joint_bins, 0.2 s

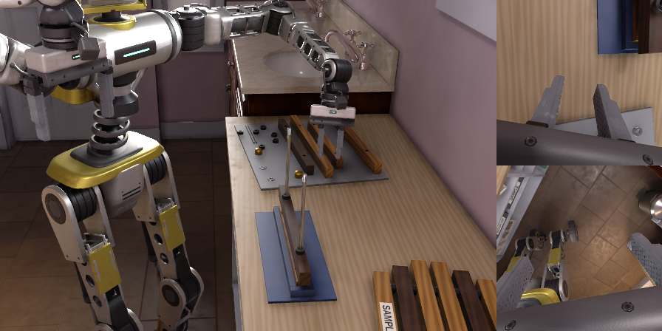R joints -7 124 29 110 -51 95 -147, 336 -322 437, 0 0 -100, 0 -100 0, 110. L joints 86 80 -103 104 -81 60 -43, 413 354 149, 15 -29 -95, -89 -46 0, 34. Torso joints 463. Base. Camera 1054 -799 778, -55 70 -46, 78 62 1

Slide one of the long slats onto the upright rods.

128 128 128 128 128 128 128 255 125 147 128 132 117 136 133 79 128 128 128 128
